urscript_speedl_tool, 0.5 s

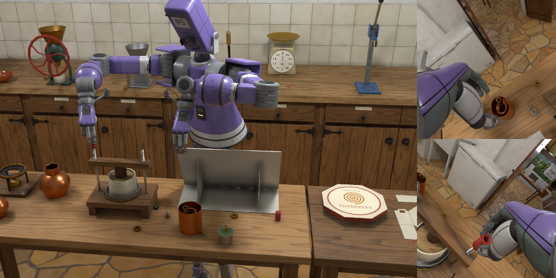R -476 833 1733, -1 100 -5, 13 -4 -99, 14, tips 16 32 124, 24 62 125, 7 60 125, -10 43 56. L -119 808 1619, 1 99 12, 17 -12 98, 49, tips 15 -15 124, 21 -78 125, 4 -78 125, -12 -79 122. Base. Camera 1959, -1 43 90, 100 2 0

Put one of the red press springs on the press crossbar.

speedl(in_tool([0.000, 0.000, 0.008, 0.00, 0.00, 0.00]), a=5) # right
rq_move(255) # right
set_thumb([0.000, 0.000, 0.000]) # right
set_index([0.000, 0.000, 0.000]) # right
set_middle([-0.001, -0.003, 0.000]) # right
set_ring([0.000, 0.000, 0.000]) # right
speedl(in_tool([0.000, 0.000, 0.000, 0.00, 0.00, 0.00]), a=5) # left
rq_move(125) # left
set_thumb([0.000, 0.000, 0.000]) # left
set_index([0.000, 0.000, 0.000]) # left
set_middle([0.000, 0.000, 0.000]) # left
set_ring([0.000, 0.000, 0.000]) # left
set_base([0.000, 0.000, 0.000])
